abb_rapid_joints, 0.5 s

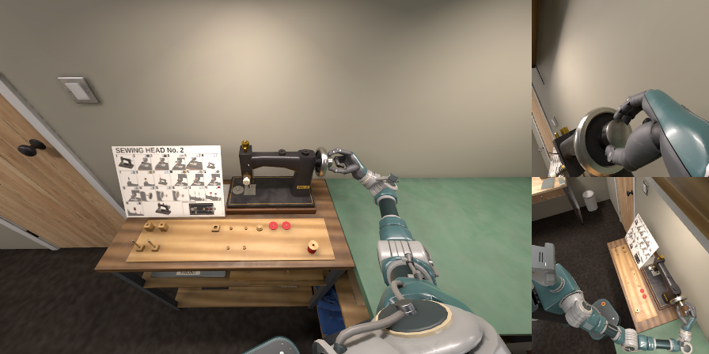R joints 22 43 18 43 139 -81 -37, 547 -463 216, 35 94 0, 79 -29 53, 39, tips 15 20 124, 24 74 125, 6 75 125, -10 40 65, -21 39 59. Torso joints 728. Base. Head -21 44. Camera 130 -35 653, 68 -25 -69, -35 -94 0
MoveAbsJ [21.9,42.5,18.3,43.4,138.9,-81.1,-37.4], vmax, fine, tool0;
g_MoveTo 39.3;
Set_thumb [15.4,20.0,124.2];
Set_index [24.0,73.9,125.1];
Set_middle [6.1,74.7,125.0];
Set_ring [-9.6,40.2,65.1];
Set_little [-21.3,38.8,58.7];
Set_torso [727.7];
Set_base [0.0,0.0,0.0];
Set_head [-20.6,43.7];

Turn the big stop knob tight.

MoveAbsJ [6.7,55.5,9.6,63.8,136.2,-60.0,8.9], vmax, fine, tool0;
g_MoveTo 23.5;
Set_thumb [16.7,41.1,119.2];
Set_index [22.7,63.2,123.1];
Set_middle [6.2,63.2,121.9];
Set_ring [-9.5,40.0,59.1];
Set_little [-19.9,38.8,54.5];
